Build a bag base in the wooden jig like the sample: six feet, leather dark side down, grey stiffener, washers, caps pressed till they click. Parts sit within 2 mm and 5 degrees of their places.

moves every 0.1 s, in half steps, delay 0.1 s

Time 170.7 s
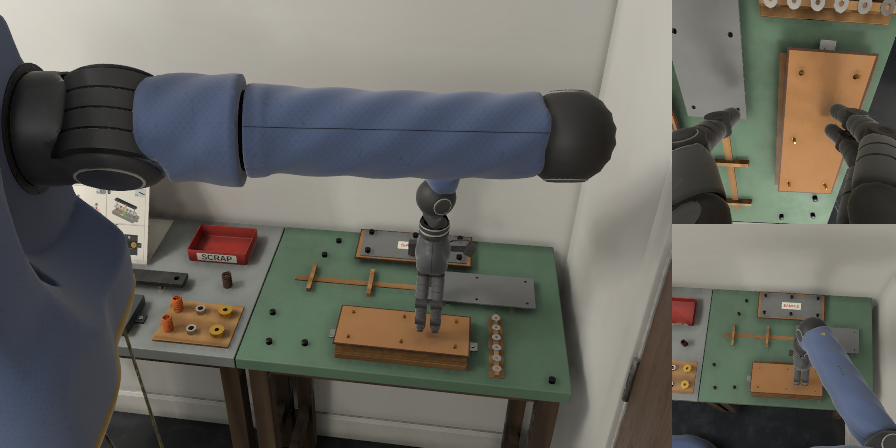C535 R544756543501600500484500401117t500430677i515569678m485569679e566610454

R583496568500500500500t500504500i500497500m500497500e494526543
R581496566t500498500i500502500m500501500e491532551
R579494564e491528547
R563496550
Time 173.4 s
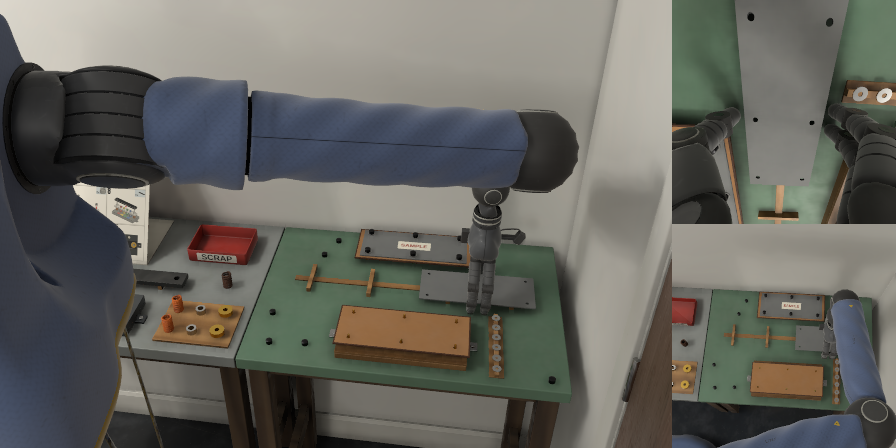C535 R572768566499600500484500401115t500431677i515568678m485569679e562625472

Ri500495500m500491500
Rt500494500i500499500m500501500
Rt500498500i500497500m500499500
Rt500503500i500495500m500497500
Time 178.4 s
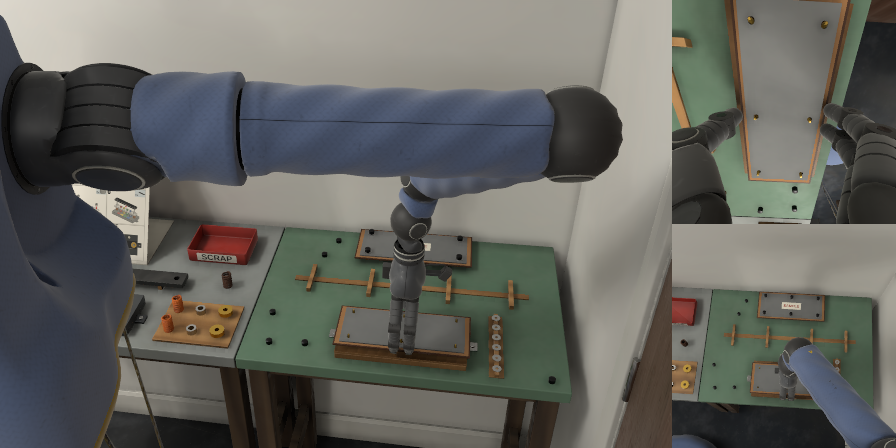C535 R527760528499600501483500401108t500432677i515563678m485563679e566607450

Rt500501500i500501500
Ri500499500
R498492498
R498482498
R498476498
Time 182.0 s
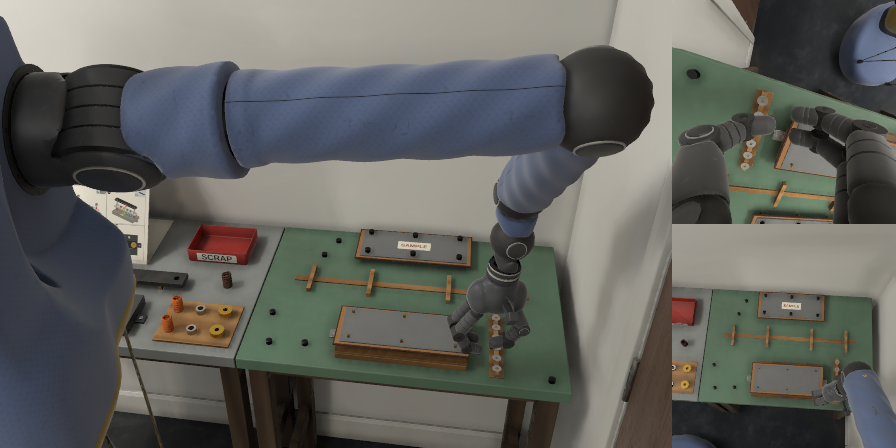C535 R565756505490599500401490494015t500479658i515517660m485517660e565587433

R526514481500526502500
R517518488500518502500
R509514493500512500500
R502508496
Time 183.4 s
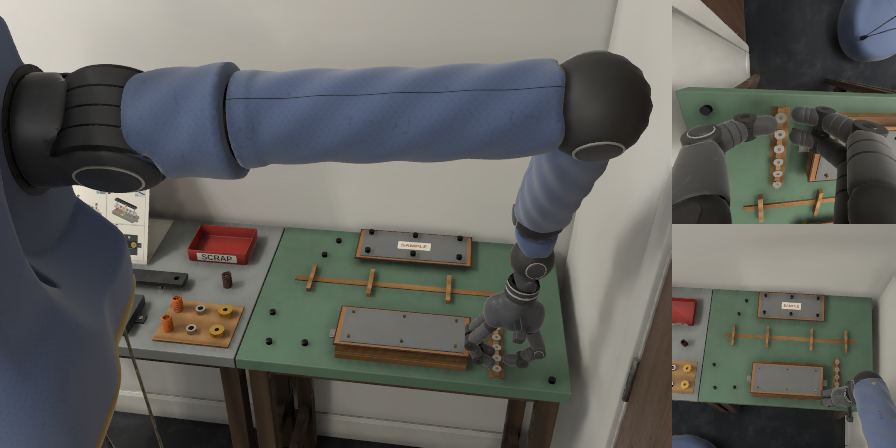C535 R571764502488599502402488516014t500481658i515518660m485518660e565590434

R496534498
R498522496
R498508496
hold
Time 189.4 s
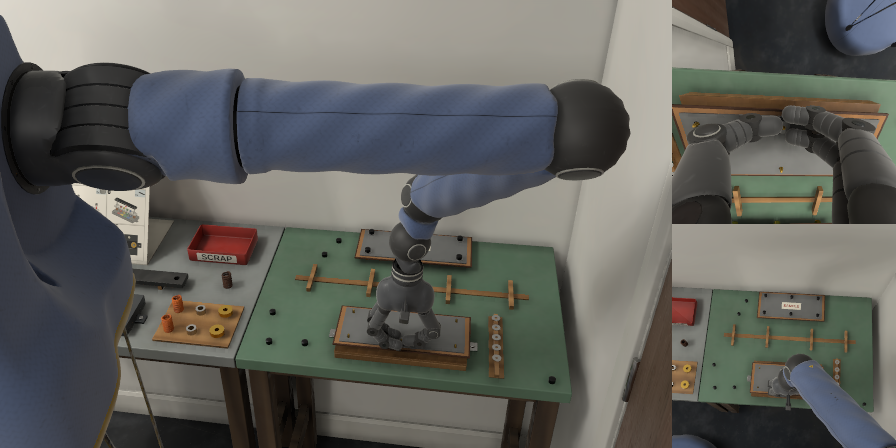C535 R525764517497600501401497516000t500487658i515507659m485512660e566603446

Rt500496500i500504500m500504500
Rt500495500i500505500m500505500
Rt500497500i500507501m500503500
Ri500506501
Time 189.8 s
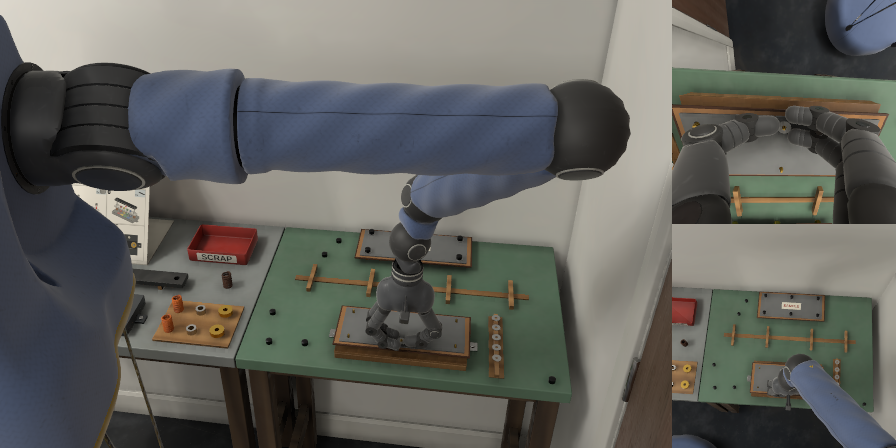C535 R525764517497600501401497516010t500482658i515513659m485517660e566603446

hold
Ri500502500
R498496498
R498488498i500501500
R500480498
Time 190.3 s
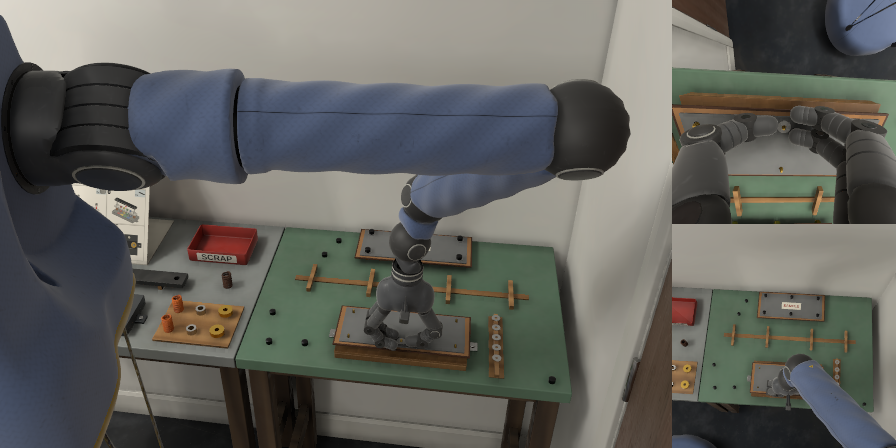C535 R525764517497600501401497516013t500481658i515517660m485517660e566603446

R512478497
R530482495
R557490490500500502500
R581496486501500506500
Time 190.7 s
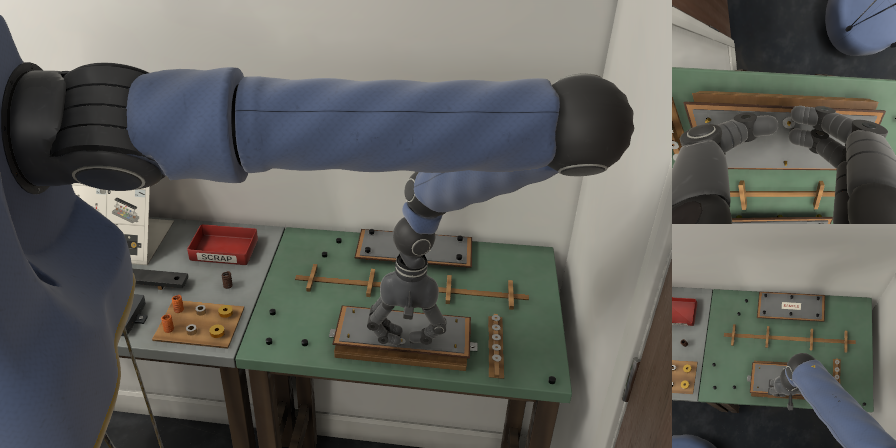C535 R528760517497600501401497516013t500481658i515517660m485517660e566600443

R601496483501500506500e499476470
R609496483501500506500
R611496482503500506500
R609496481502500504500
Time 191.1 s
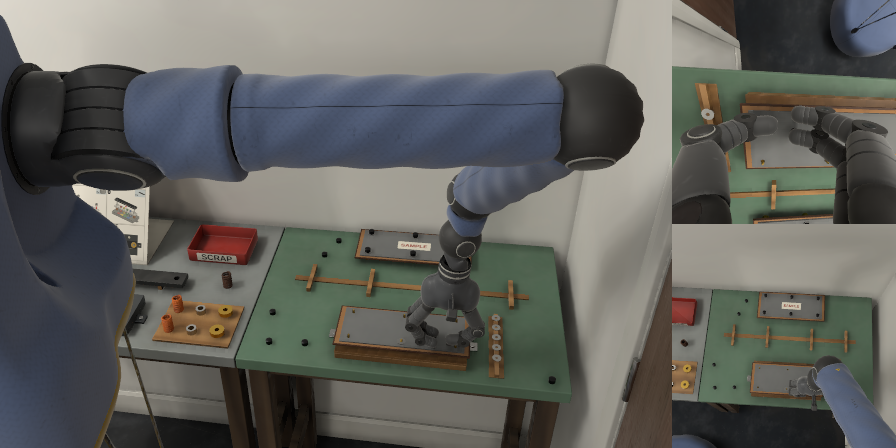C535 R548760514492600501402492516013t500481658i515517660m485517660e566595438

R595496484500500504500
R579496486500500502500
R553496490
R531496493500500500500
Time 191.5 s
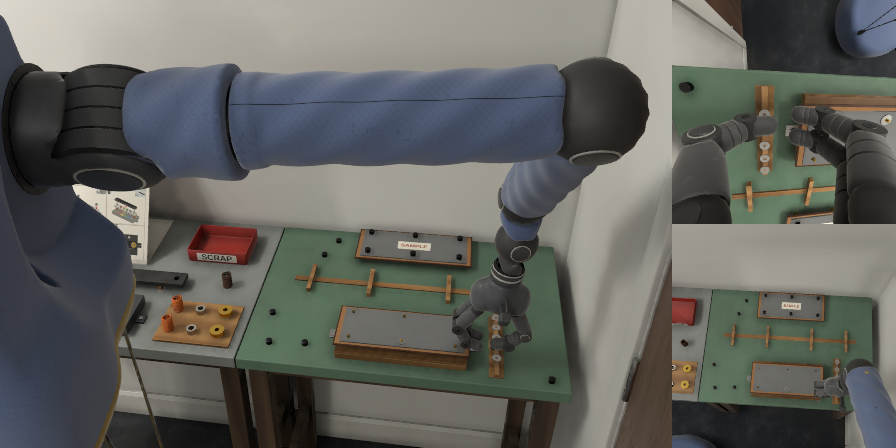C535 R568760510489599502402489516013t500481658i515517660m485517660e566592436

R512496497
hold
R498498498
hold
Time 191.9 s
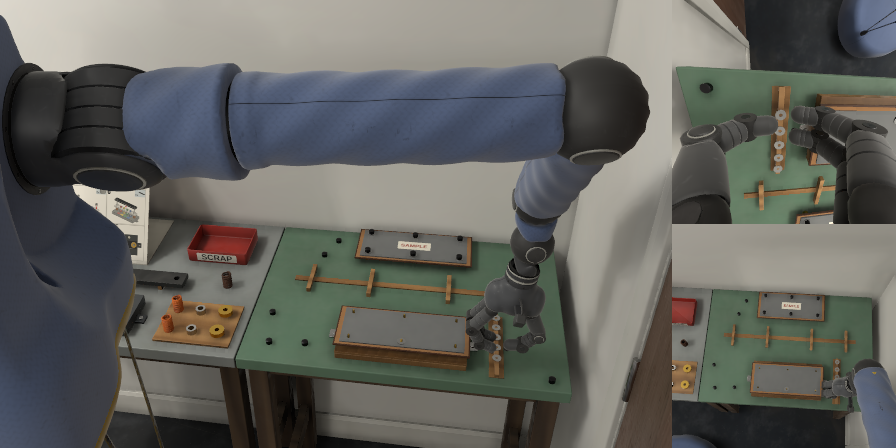C535 R573760510488599501402488516013t500481658i515517660m485517660e566592436

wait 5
R498508498502500500500
R498520500502500502500
R498534500
R498540498
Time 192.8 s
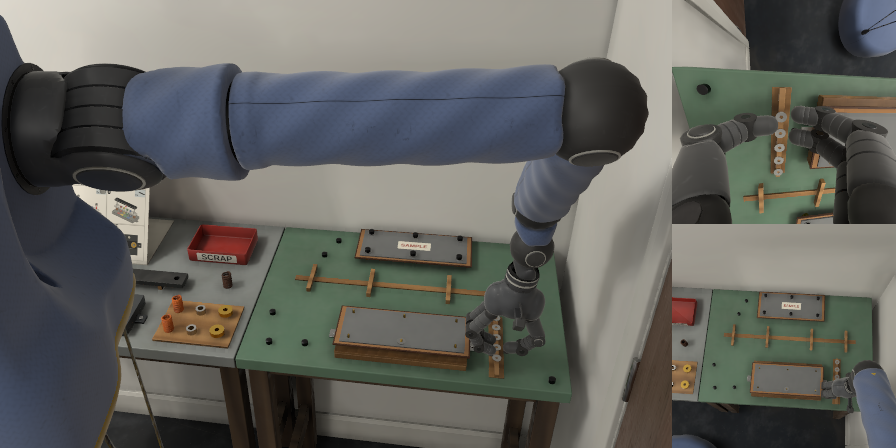C535 R573762510488599502402488516013t500481658i515517660m485517660e566593437

R498536496
R498522498
hold
hold
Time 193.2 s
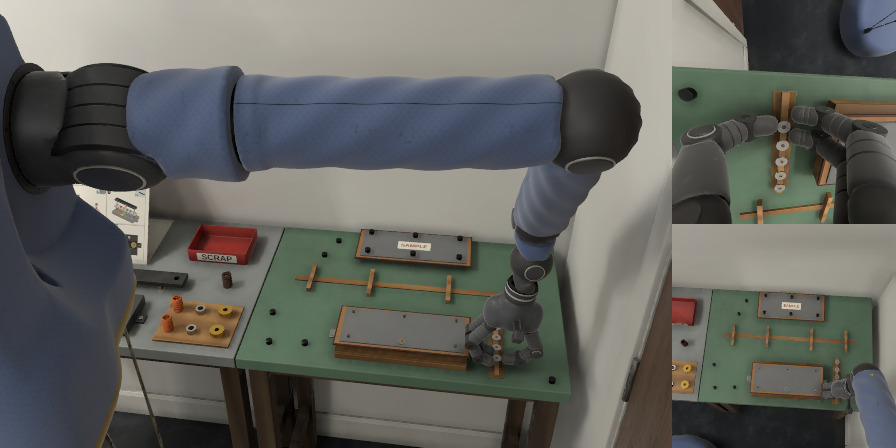C535 R573770510487599502402487516013t500481658i515517660m485517660e566598440

R498496498t500504500i500496500m500496500
Rt500505500i500495500m500495500
Ri500495500m500495500
Rt500500501i500495500m500499500
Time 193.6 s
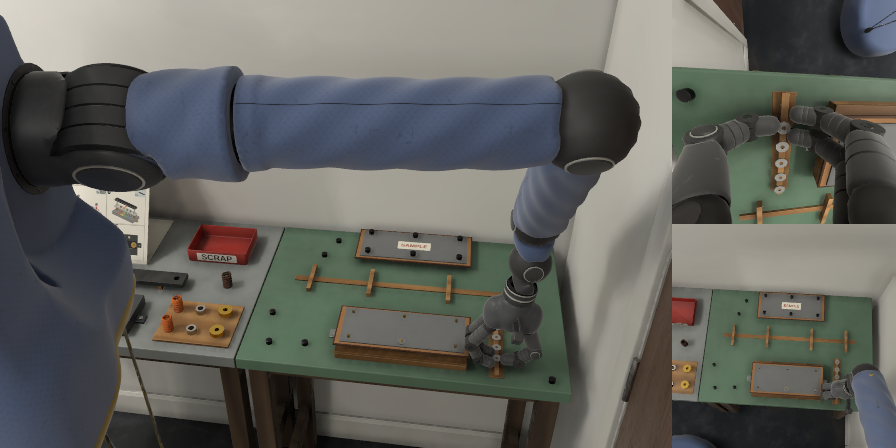C535 R573770510488599502402487516008t500484658i515515660m485514660e566598440

Rt500498500i500495500
Ri500495500m500500499
Rt500502499i500499499m500498499
Rt500504499i500499498m500497499
Ri500499498m500497499
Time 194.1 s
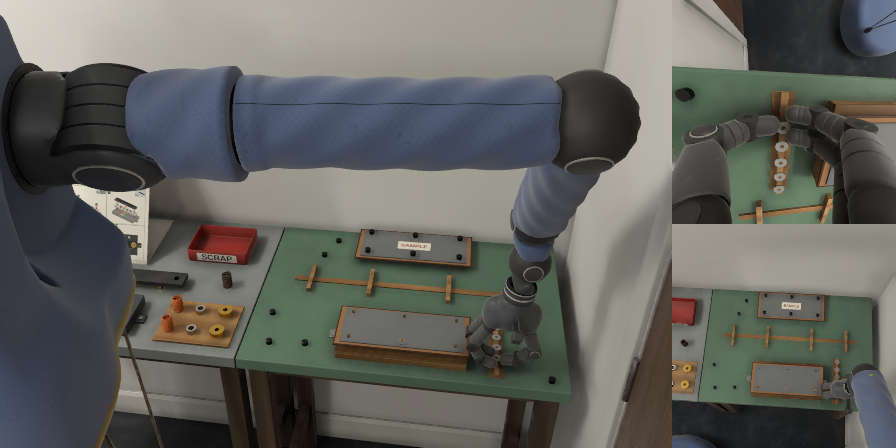C535 R573770510488599502402487516006t500484658i515510661m485514660e566598440

Ri500498498
hold
hold
R498492498
R498484498
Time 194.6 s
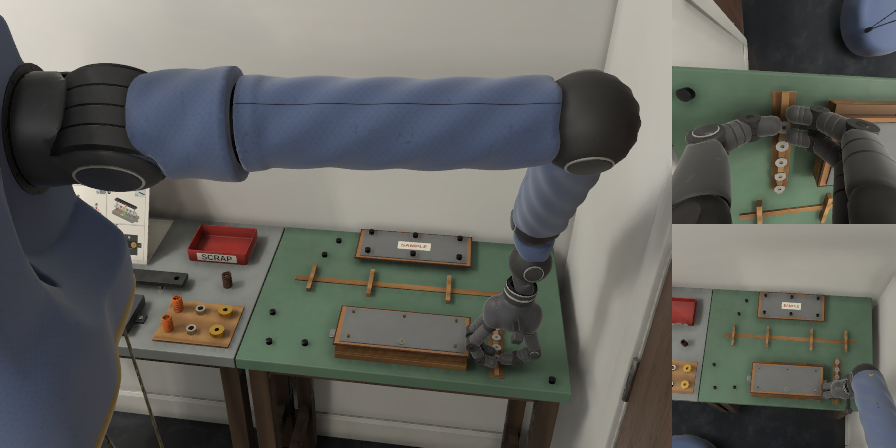C535 R573770510488599502402487516004t500486658i515511660m485513660e566598440

R498472498
R496462498
R486450499500500498500
R470446505500500496500
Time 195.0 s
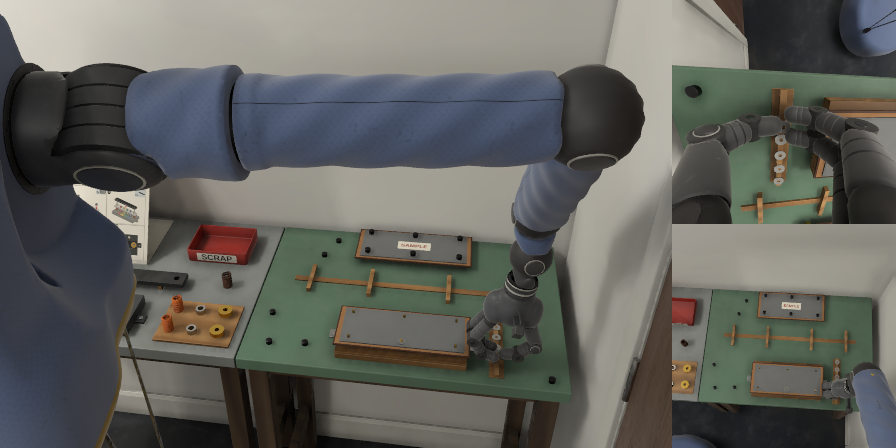C535 R573766510488599502402488516002t500486658i515509659m485513660e566595438

R443454512499500494500
R421470518499500492500
R416484521497500492500
R425494518497500492500
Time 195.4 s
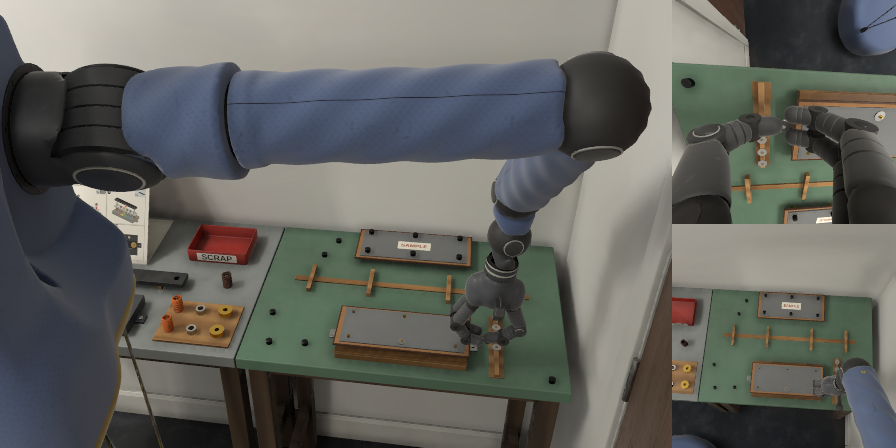C535 R562757512492600502402492516002t500486658i515509659m485513660e565590435

R447498512499500494500
R467498507
R484496502
Ri500499500m500497499
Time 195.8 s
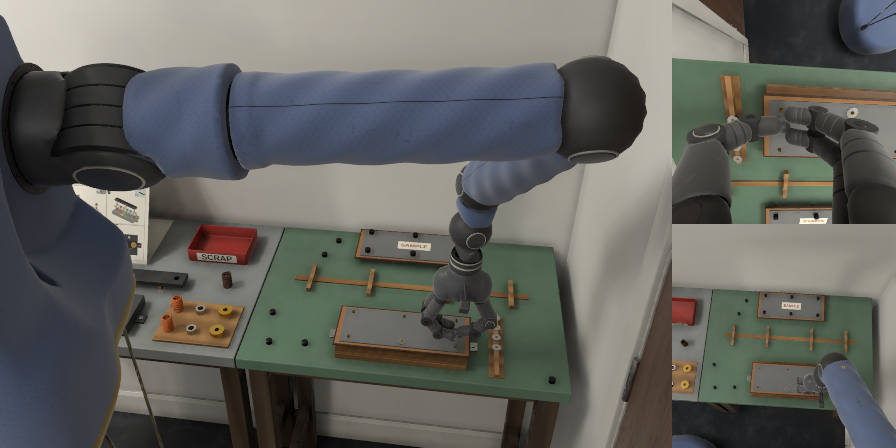C535 R551756516497600501401497516002t500486658i515509659m485513660e566593437

hold
hold
R498498498
hold
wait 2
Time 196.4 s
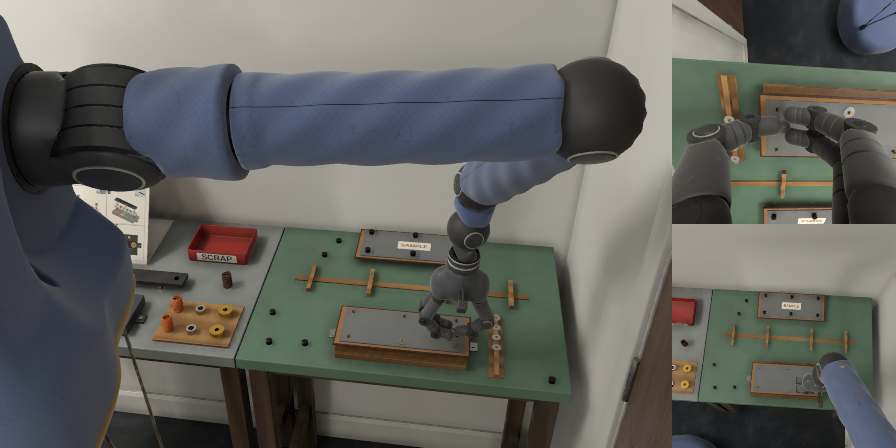C535 R550756516496600501401496516002t500486658i515508658m485512660e566593438

R501504492
R503512486500500498500
R504518483
R505518485
R501516490
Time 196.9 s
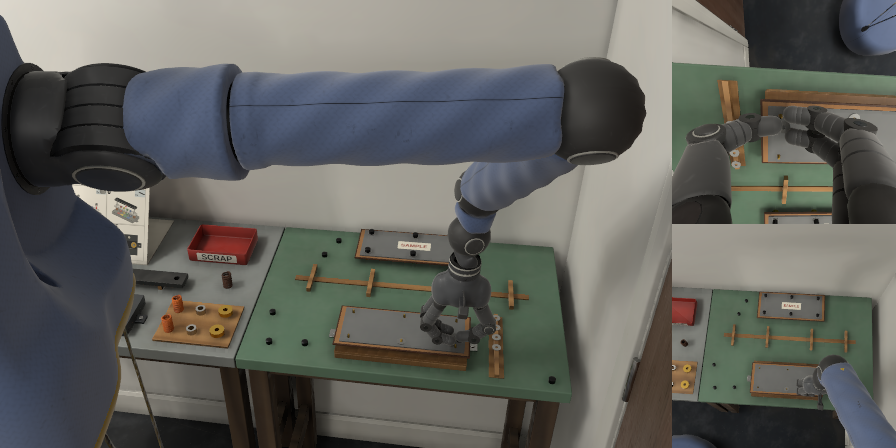C535 R551759514497600501401497516002t500486658i515508658m485512660e566593438

R499512494
R498510498
R498508498
R498504498
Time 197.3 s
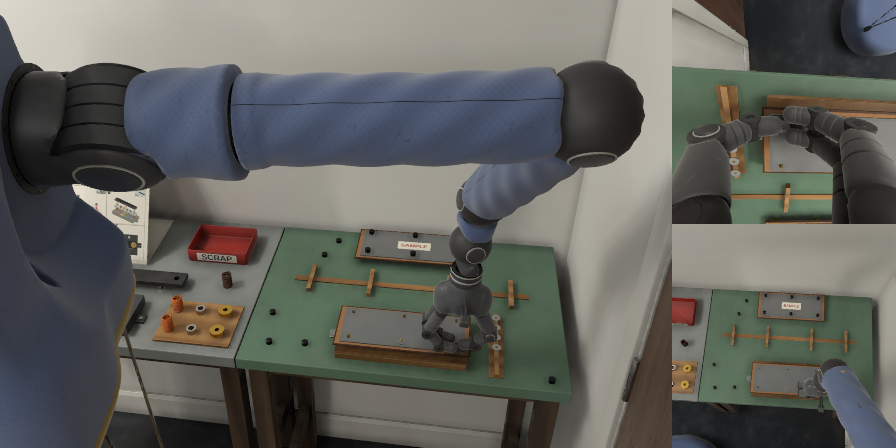C535 R552763513497600501401497516002t500486658i515508658m485512660e566595439

hold
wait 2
Rt500501500m500499500
Rt500499500i500501500m500501500
Rt500497500i500503500m500502500
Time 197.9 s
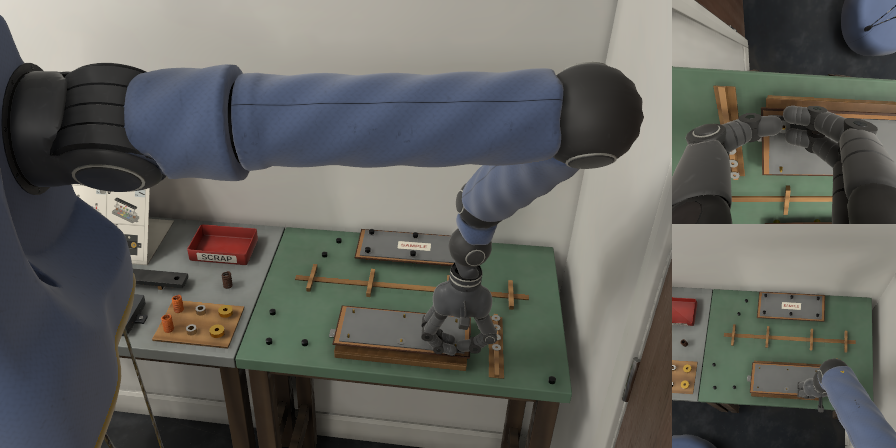C535 R552764513497600501401497516002t500486658i515508658m485512660e566595439

Rt500496500i500504500m500504500
Rt500496500i500506500m500504500
Ri500506501
Rm500502500
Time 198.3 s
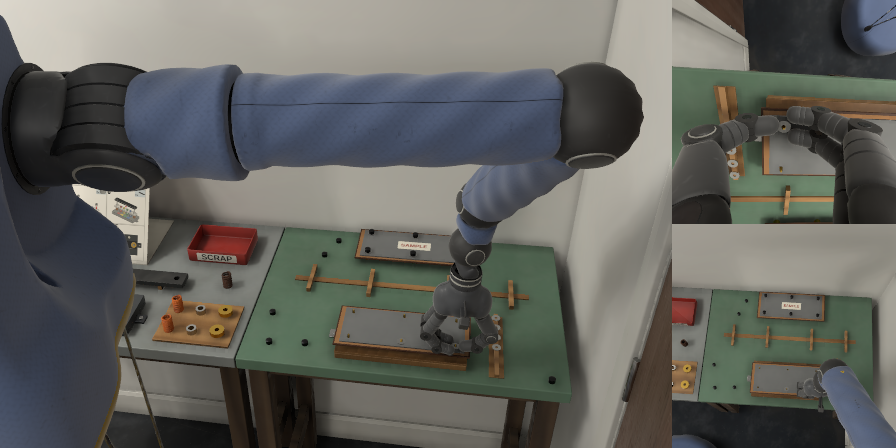C535 R552764513497600501401497516010t500482658i515513658m485516660e566595439

R498496498i500503501
R498488498
R500480498
R510478501500500502500e499500492
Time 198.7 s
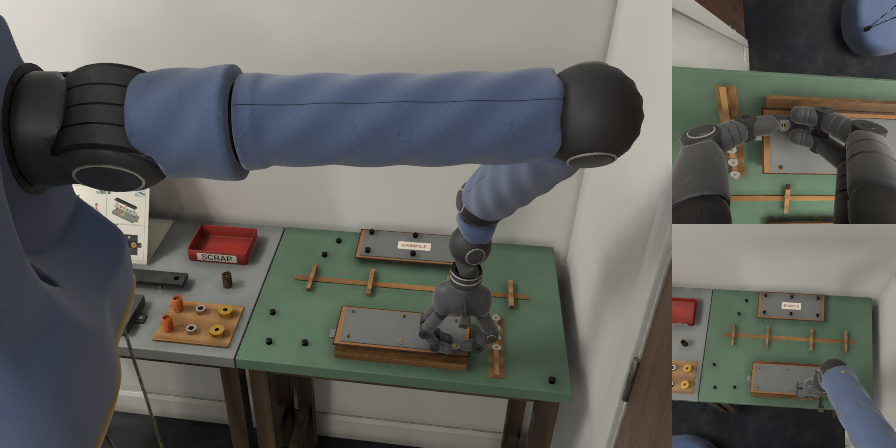C535 R552762513497600501401497516013t500481658i515517659m485517660e566595439

R525484505500500504500e499502494
R551490511501500506500e500508502
R574494514501500508500
R578496516501500508500
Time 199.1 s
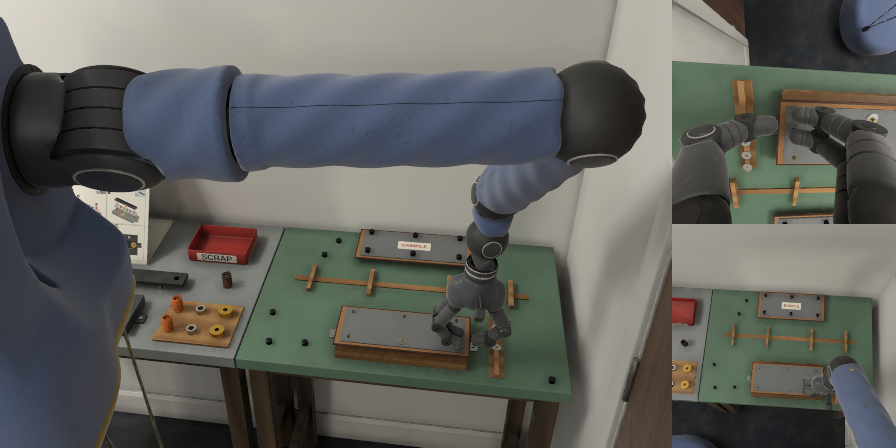C535 R560760514494600501402494516013t500481658i515517660m485517660e566594437

R568498511501500508500
R547496507
R529494505500500502500
R512494501
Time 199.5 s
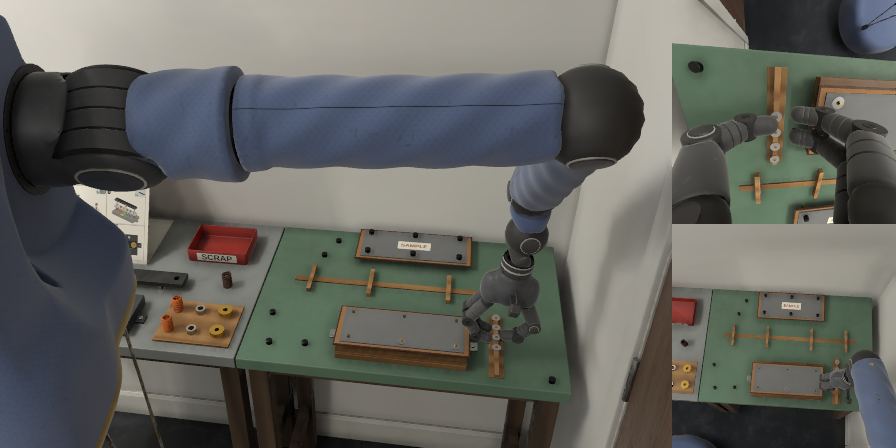C535 R573760517489599502402488516013t500481658i515517660m485517660e566595439

hold
hold
R498498498
hold
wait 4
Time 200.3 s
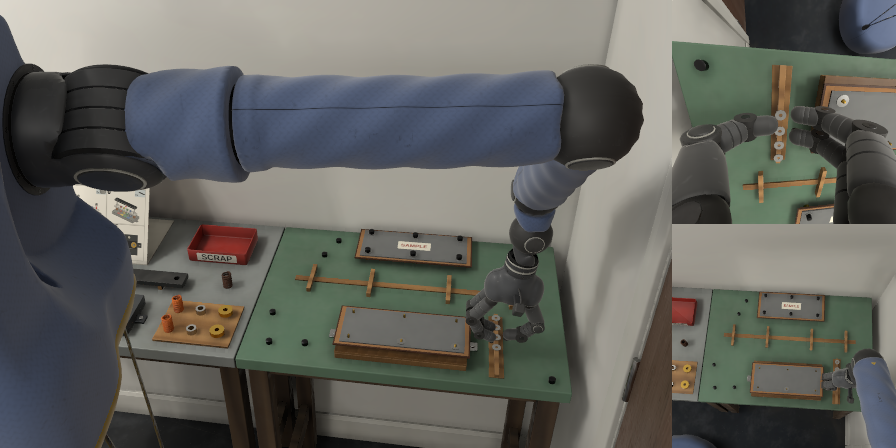C535 R574760517488599502402488516013t500481658i515517660m485517660e566596439

R498508498
R498522498502502500500
R498536498
R498540500
R498534500
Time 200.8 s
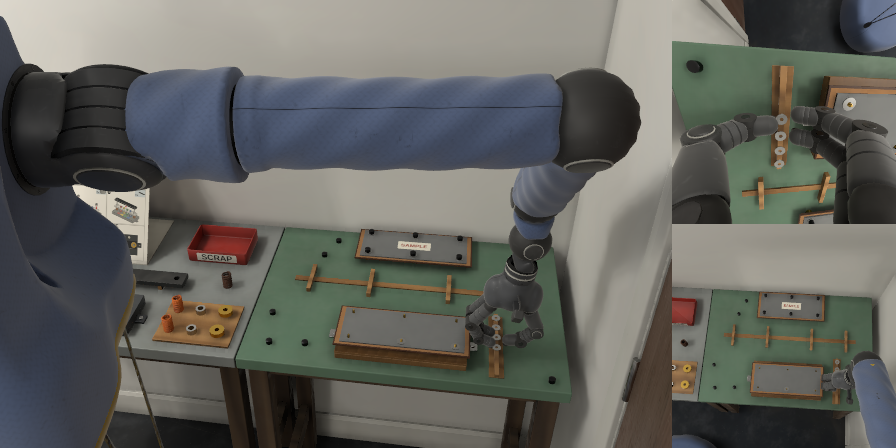C535 R574765517488599502402488517013t500481658i515517660m485517660e566598441

R498520498
R498508496
hold
hold
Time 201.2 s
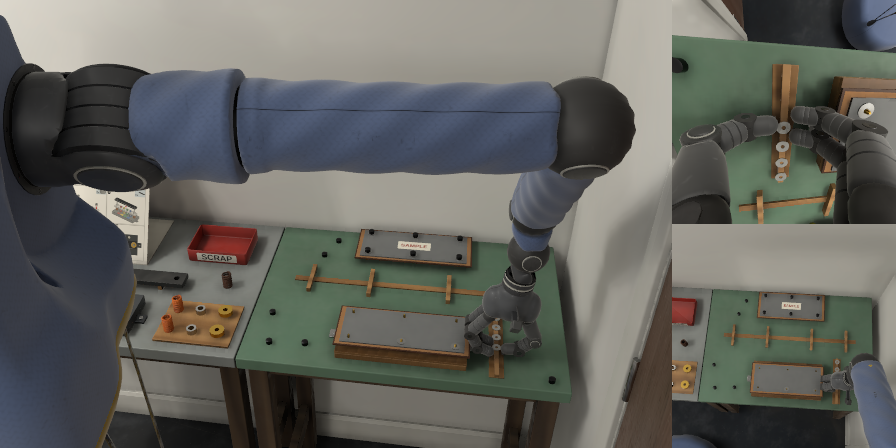C535 R574771517488599502402488517013t500481658i515517660m485517660e566601443

Rt500505501i500496501m500496500
Rm500495500
Rt500505500i500495500m500495500
Rt500499500i500495500m500500499
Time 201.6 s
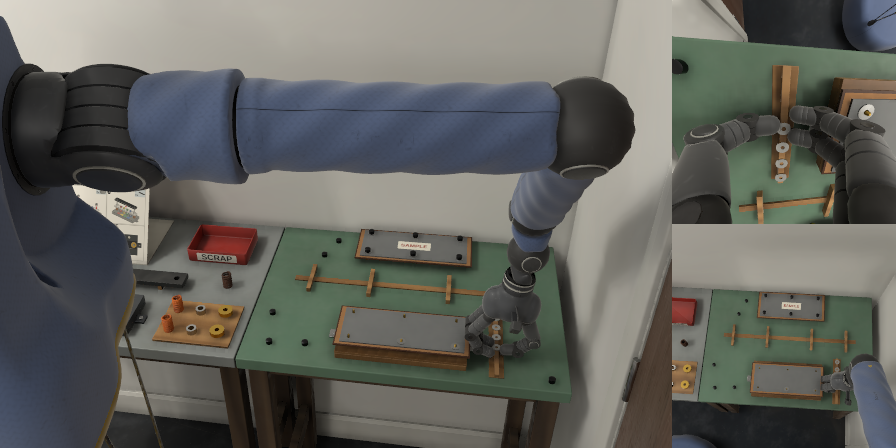C535 R574771517489599502402488517008t500485659i515515660m485515660e566601443

Rt500499499i500495499m500500499
Ri500495500
Rt500502499i500499499m500498500
Rt500504498i500499498m500497499
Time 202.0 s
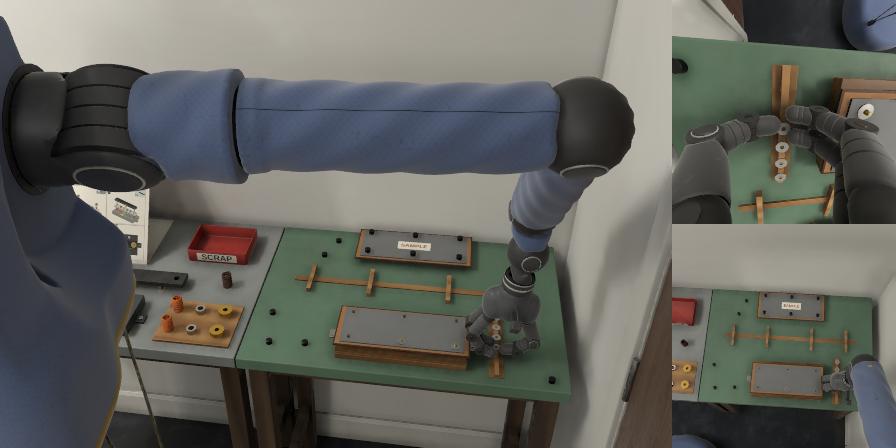C535 R574770517488599502402488517006t500484659i515511660m485515660e566601443

Ri500499498
Rt500502499m500497499
Ri500497499
hold
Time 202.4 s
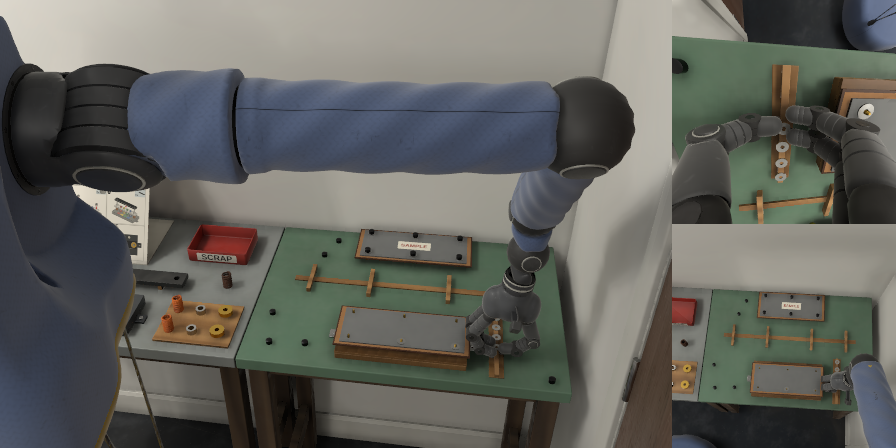C535 R574770517489599503402488517004t500486657i515511660m485514660e566601443

hold
R498492498
R498484498
R498472498
R496460498
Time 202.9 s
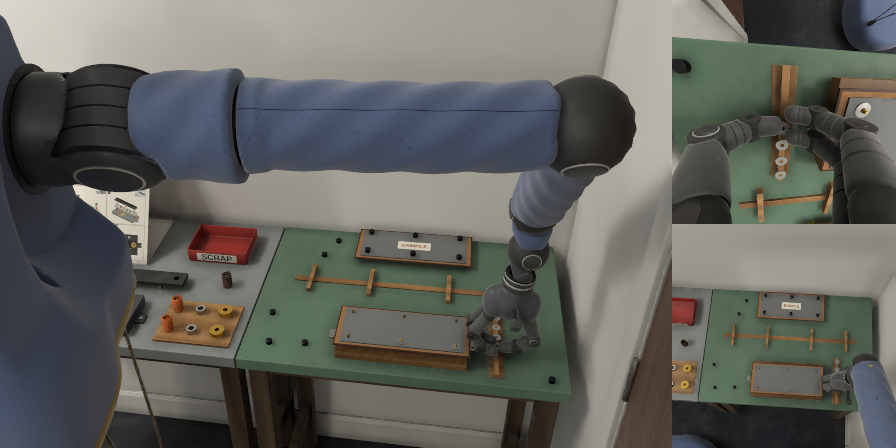C535 R574769517489599502402488517002t500486658i515509659m485513659e566601443

R486450499t500502500
R472446501
R444456504
R420468504500498498500
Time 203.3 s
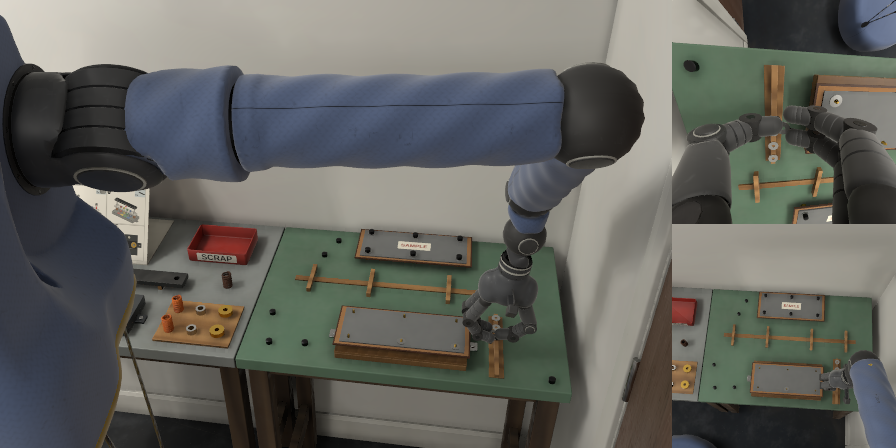C535 R570759517489599503402489517001t500487658i515508659m485513660e566595439

R402484508500500496500t500502499i500499500m500497499
R394494509
R392498507498500498500
R392498507
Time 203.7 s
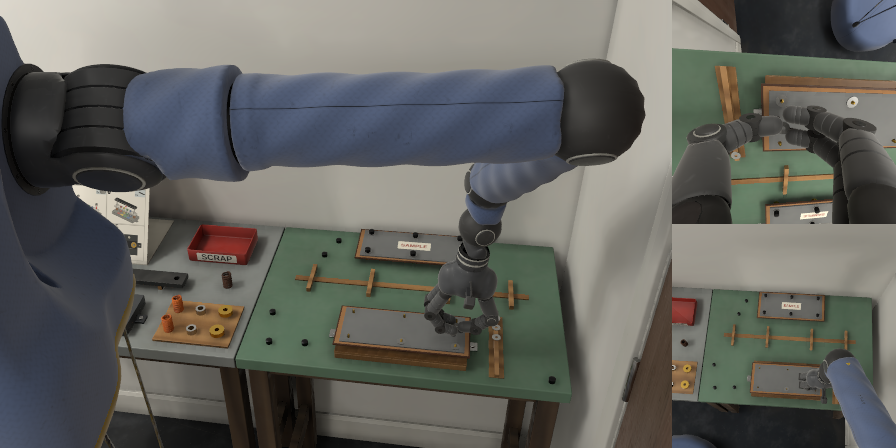C535 R550757519491600502402491517001t500487658i515508659m485513660e566594438

R392498507500500496500
R394496505500500496500
R392496505
R392498507500500498500
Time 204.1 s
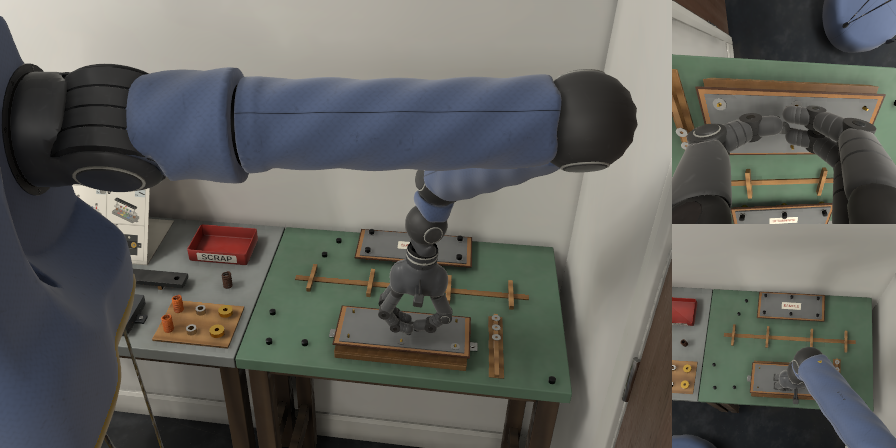C535 R528756521494600502402494517001t500487658i515508659m485513660e566599443

R392498507
R396498507498500498500
R408498506498500498500
R422498506500500498500e494538543
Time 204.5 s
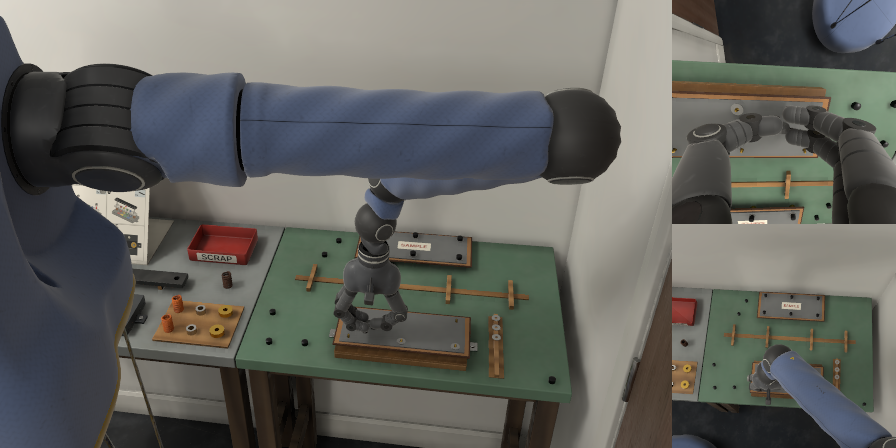C535 R506757523496600501402495517001t500487658i515508659m485513660e566608450

R446496502500500498500
R462496502
R480498498
hold
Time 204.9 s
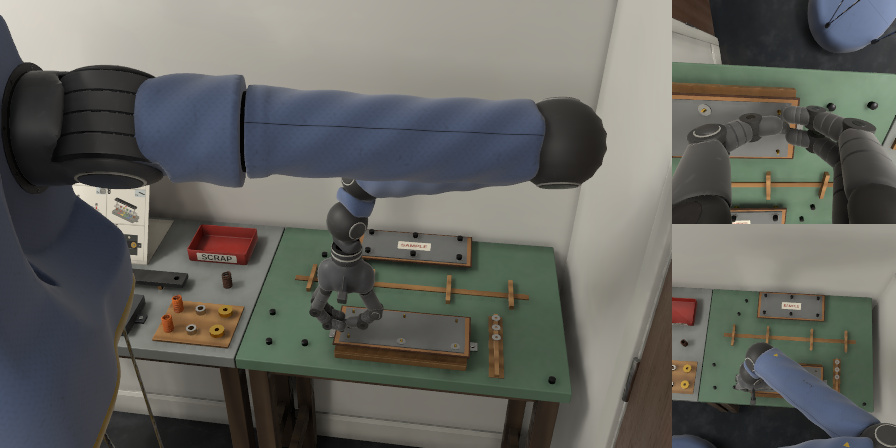C535 R496756524497600501401497517001t500487658i515508659m485513660e565614457

R498498498
hold
hold
hold
R498496498
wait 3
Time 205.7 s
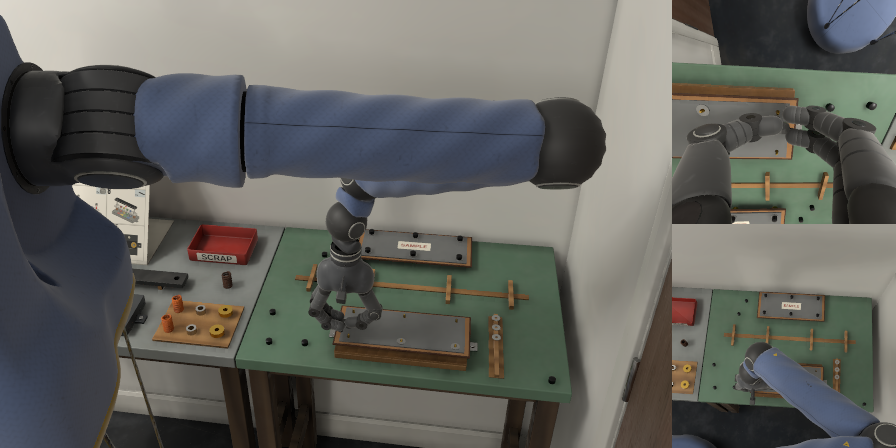C535 R496756524497600501401497517001t500487658i515508659m485513660e565615458

R505504489
R510512481
R506518483
R501518492
R498516498
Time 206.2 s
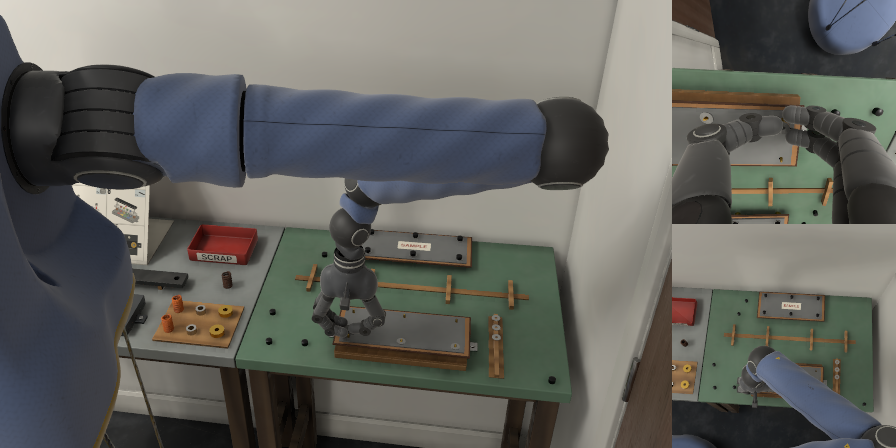C535 R498759521497600501401497517001t500487658i515507659m485513660e565614456

R498512500500500498500
R498510500
R498508498
R498504498
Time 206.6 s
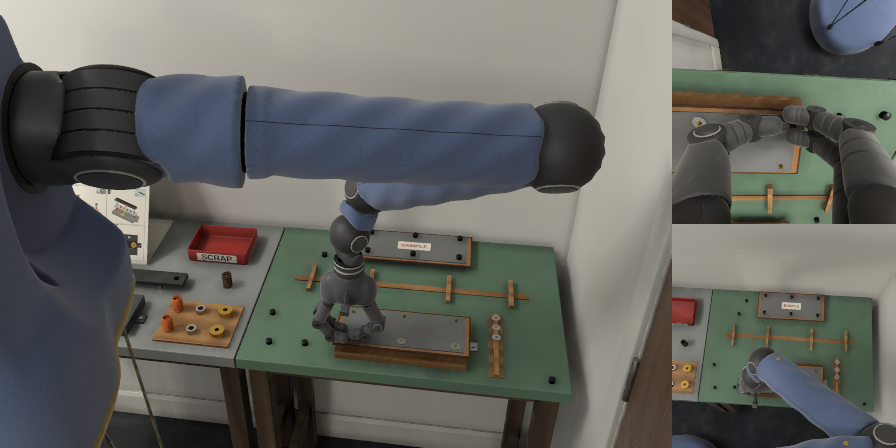C535 R498763521497600501401497517001t500487658i515508659m485513660e565616458

hold
hold
hold
Rt500501500m500499500
Rt500499500i500501500m500501500
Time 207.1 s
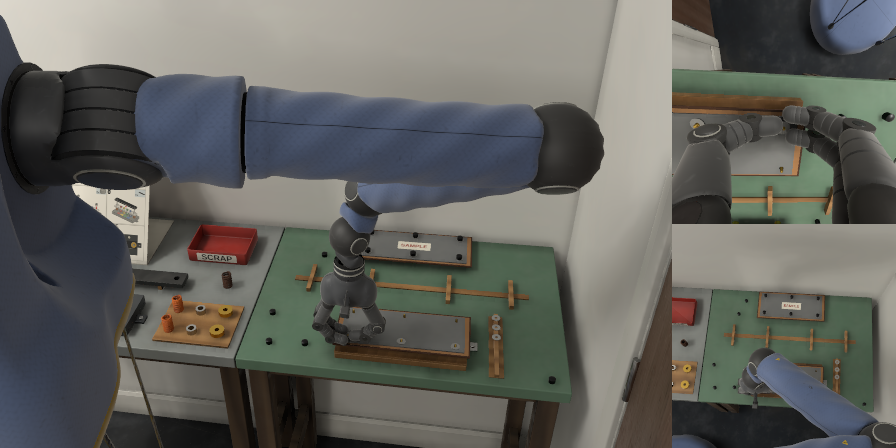C535 R498764521497600501401497517001t500487658i515508659m485513660e565617458

Rt500497500i500503500m500502500
Rt500496500i500504500m500504500
Rt500495500i500506500m500505500
Ri500507501m500503500
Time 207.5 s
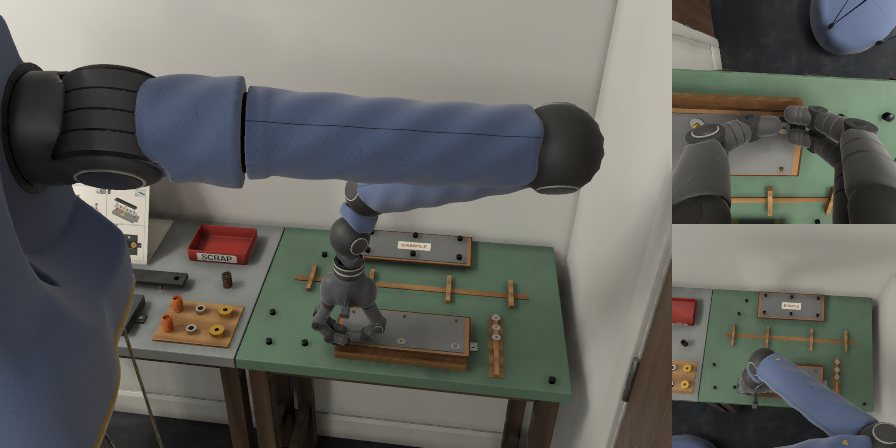C535 R498764521497600501401497517005t500485658i515510659m485515660e565617458

Rm500501500
hold
Ri500502500
R498496498i500501500
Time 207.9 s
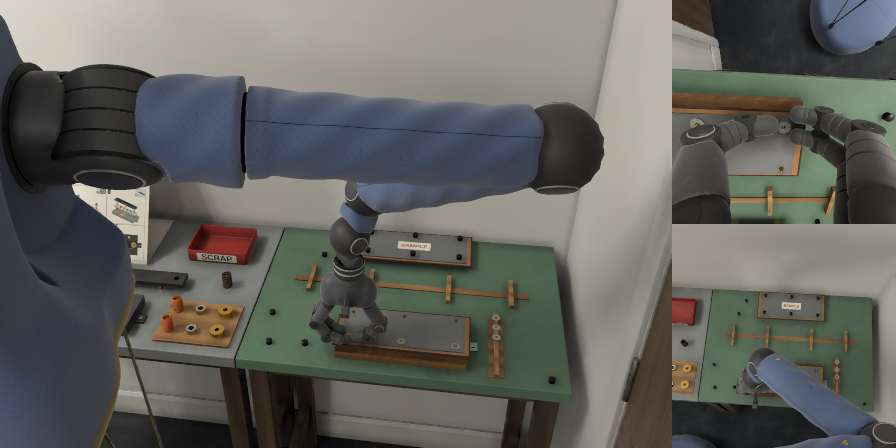C535 R498764521497600501401497517013t500481658i515516660m485518660e565617458

R498488498
R500480498
R510480499
R526484499
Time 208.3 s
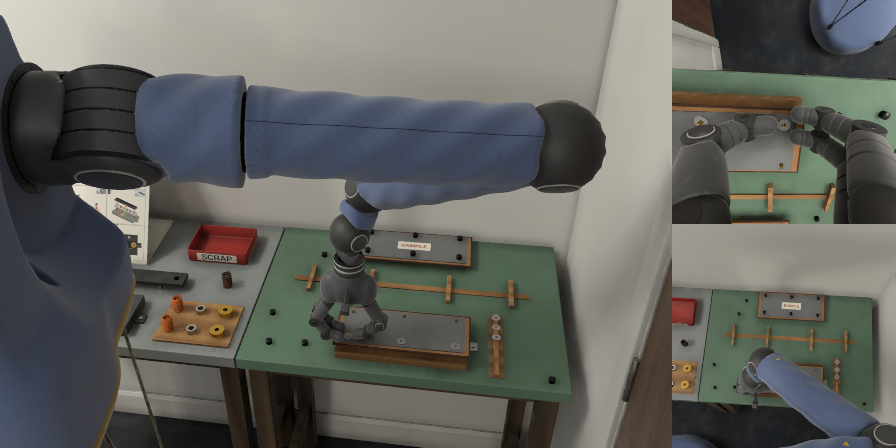C535 R498761521497600501401497517014t500481658i515517660m485518660e565616457

R552490501500500502500
R575496502500500504500
R593498502
R601496502500500504500
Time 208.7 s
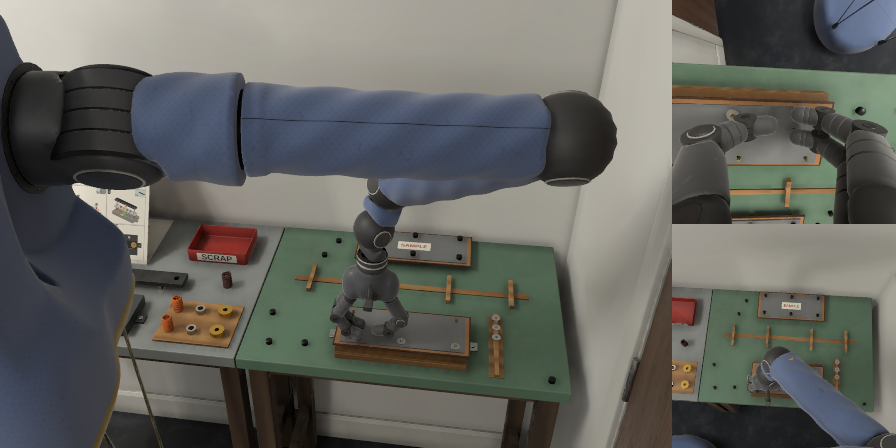C535 R510760522496600501402496517014t500481658i515517660m485518660e566610452

R603496501
R603496503502500502500
R601496504502498502500
R603496503502498504500
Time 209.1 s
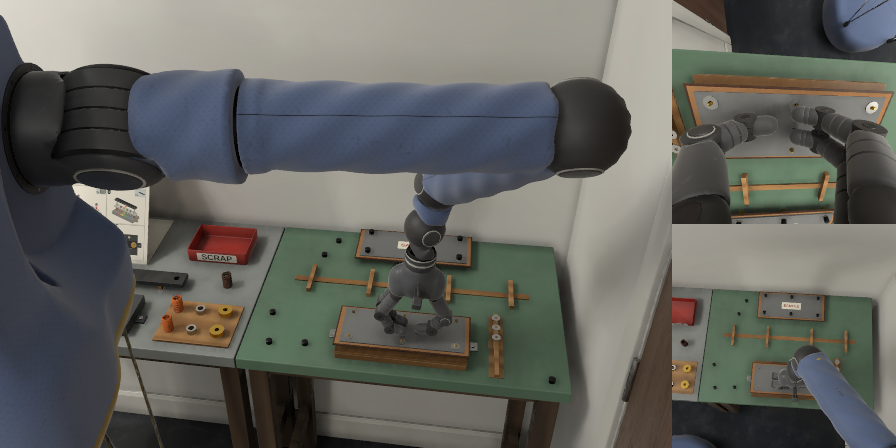C535 R533760523493600501402493517014t500481658i515517660m485518660e566602445

R603496503
R603498503500500502500
R601498504500500502500
R601496502
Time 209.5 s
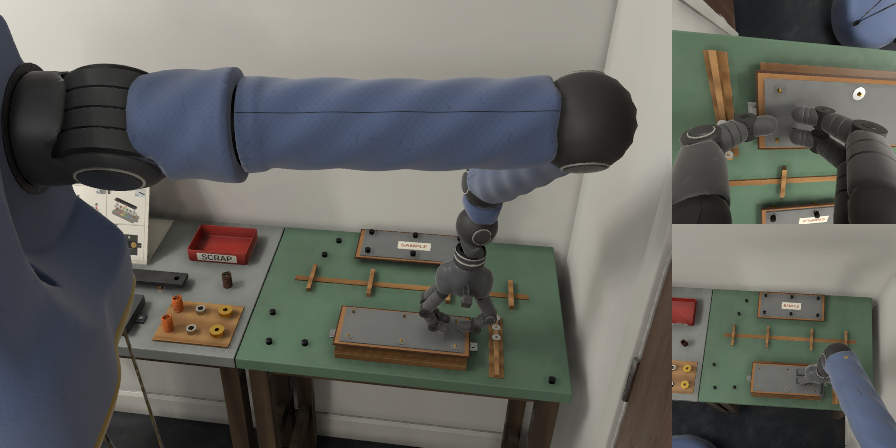C535 R557760524490599501402490516014t500481658i515517660m485518660e566599442

R589496501502500502500
R570496501
R548496501
R528496501
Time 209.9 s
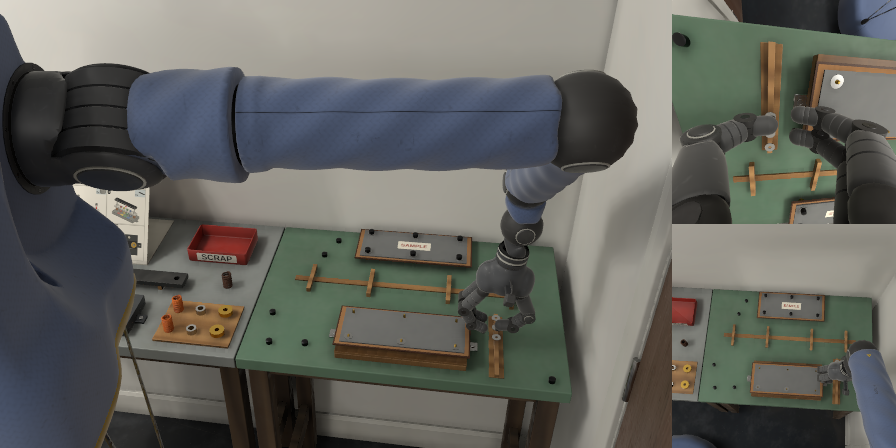C535 R572760524488599502402488516014t500481658i515517660m485518660e566599443

R512496501
hold
hold
hold
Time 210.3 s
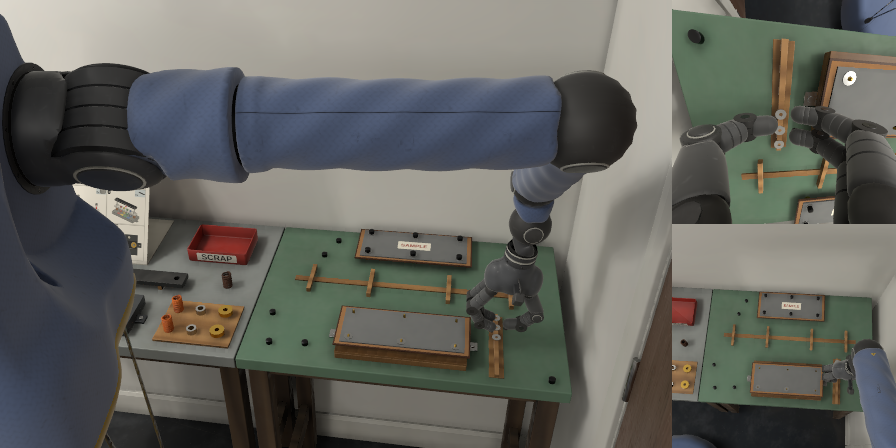C535 R575760525489599502402488516014t500481658i515517660m485518660e566599443

hold
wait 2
R498508496500502502500
R498522496
R498536498
